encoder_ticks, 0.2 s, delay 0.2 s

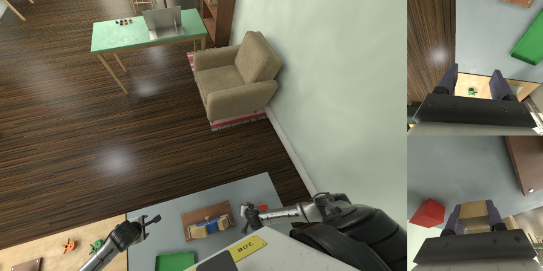R joints -12 41 -75 95 -17 -60 -56, 51 -241 52, 19 -14 -97, 57 82 -1, 43. L joints 1 62 -60 125 30 -70 -35, 206 296 229, 0 0 -100, -99 14 0, 64. Torso joints 642. Base. Camera 215 -23 1008, 38 -16 -91, -39 -92 0
1908,2510,1189,3127,1851,1364,1409,43,2064,2755,1366,3468,2389,1256,1653,64,642,0,0,2048

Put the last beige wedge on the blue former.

1863,2548,1255,3340,1964,1230,1484,33,2064,2755,1366,3469,2388,1256,1653,64,642,0,0,2048
